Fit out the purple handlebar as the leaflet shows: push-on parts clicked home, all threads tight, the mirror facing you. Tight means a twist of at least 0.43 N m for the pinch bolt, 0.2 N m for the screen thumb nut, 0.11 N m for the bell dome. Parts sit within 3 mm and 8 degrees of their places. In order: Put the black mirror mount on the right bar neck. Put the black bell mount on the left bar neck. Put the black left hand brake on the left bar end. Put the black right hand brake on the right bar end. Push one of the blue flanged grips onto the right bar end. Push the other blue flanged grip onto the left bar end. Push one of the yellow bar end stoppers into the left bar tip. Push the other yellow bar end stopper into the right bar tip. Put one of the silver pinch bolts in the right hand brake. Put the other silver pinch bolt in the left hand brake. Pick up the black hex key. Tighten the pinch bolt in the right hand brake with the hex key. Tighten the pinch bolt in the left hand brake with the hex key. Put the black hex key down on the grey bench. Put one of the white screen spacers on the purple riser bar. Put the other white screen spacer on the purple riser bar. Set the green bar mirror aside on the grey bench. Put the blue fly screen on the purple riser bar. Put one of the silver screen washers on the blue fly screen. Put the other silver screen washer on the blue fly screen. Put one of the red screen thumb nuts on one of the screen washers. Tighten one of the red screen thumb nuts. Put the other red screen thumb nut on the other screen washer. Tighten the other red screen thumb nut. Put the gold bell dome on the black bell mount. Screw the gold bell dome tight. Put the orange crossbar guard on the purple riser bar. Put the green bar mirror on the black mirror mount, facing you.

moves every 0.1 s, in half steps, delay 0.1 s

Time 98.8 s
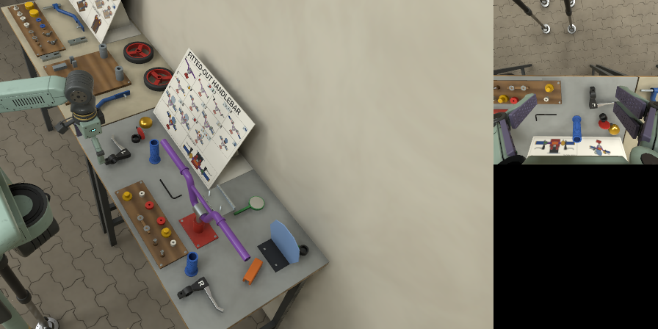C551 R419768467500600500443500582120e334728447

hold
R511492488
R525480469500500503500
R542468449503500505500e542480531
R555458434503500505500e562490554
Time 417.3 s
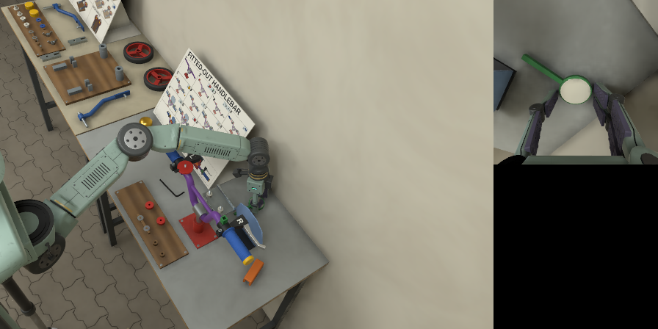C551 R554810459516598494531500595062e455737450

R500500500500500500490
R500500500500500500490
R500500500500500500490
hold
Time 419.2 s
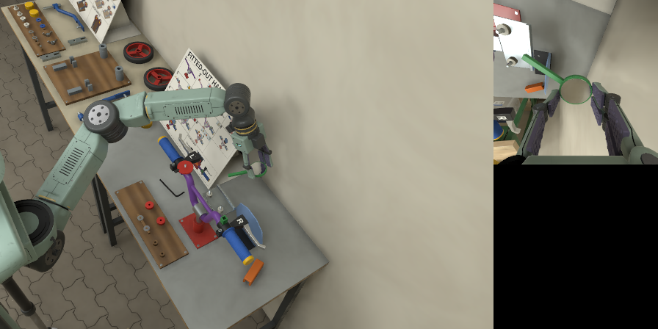C551 R545756453537592484566486574054e435726457

R453446405509536489500e471498509
R451470393511538494500
R451492383511540496500e488502505
R452508385511538502500e510522506
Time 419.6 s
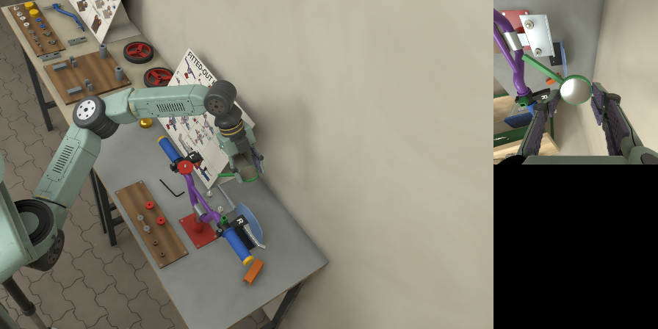C551 R534740433541589480583473550054e429725459

R454522382512538505500e523518501
R456530384512538508500e528504493
R456536387512536513500e534494485
R457540388511536515500e543492479
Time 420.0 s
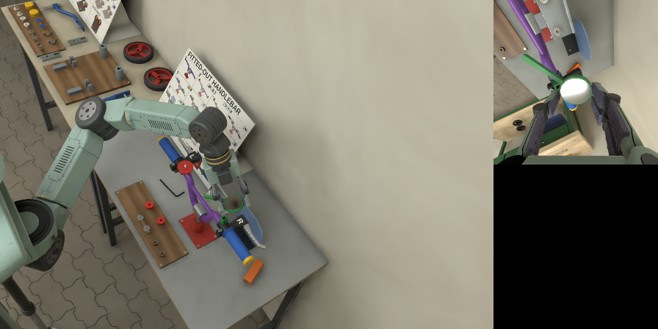C551 R526742412535591478592471526054e431727459

R459544389510536516500e549492474
R459546392511534518500e557494468
R459550392510532519500
R461554393507532519500
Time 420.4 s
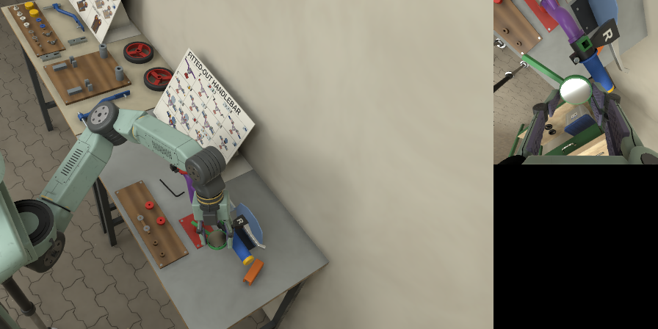C551 R516751388519596480598480499054e442725453

R463562400504530520500
R466572406503526518500
R476588428502518513500e555532474
R487602451501510508500e542544489
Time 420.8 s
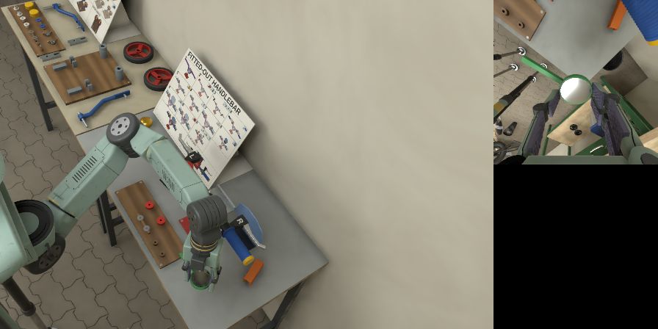C551 R507766363499599483596497474054e456726445

R504610495e516554512
R519608538
R530600563498500499500
R531592567
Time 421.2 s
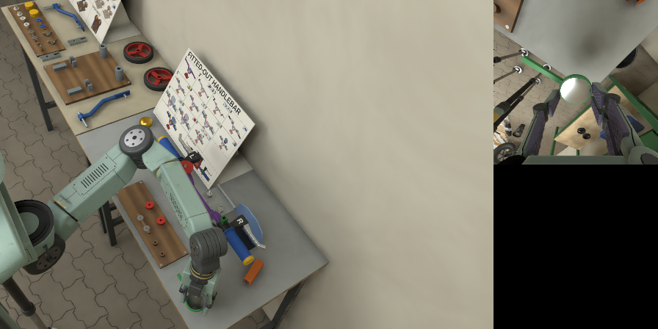C551 R507788361494598484595501469054e460736445

R525578554
R516562536
R508542518
R503528505
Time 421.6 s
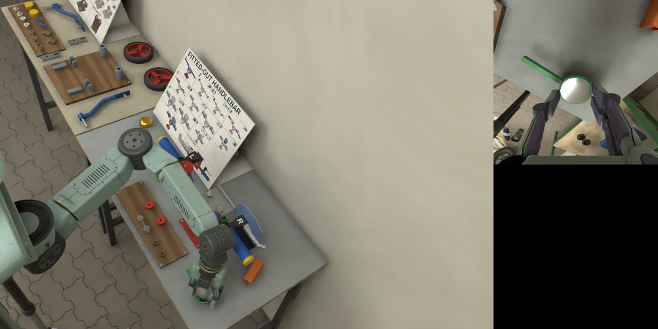C551 R512805372494598483595500469054e457745451

R500518503
R500510500
hold
hold
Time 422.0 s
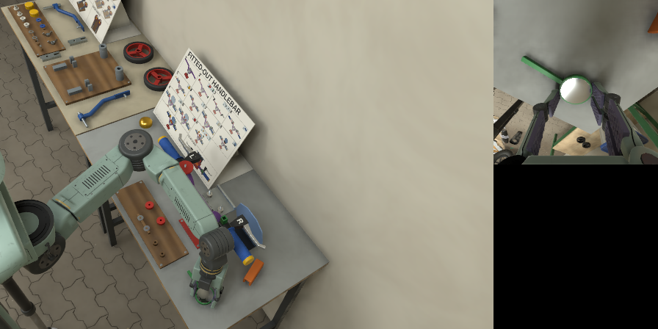C551 R513810373495598484595500469054e457747451

hold
hold
hold
R501502498
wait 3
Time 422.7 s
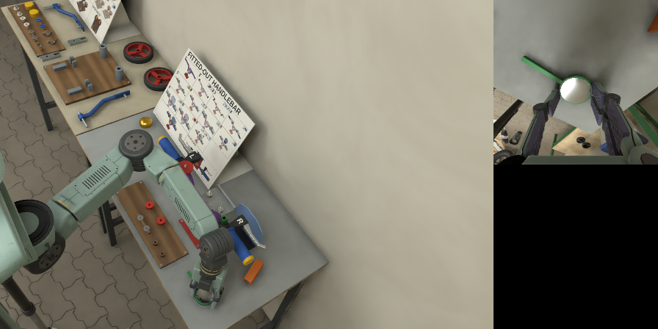C551 R513810373495599484595500469054e457747451

R500502500500500500516
hold
hold
hold
hold
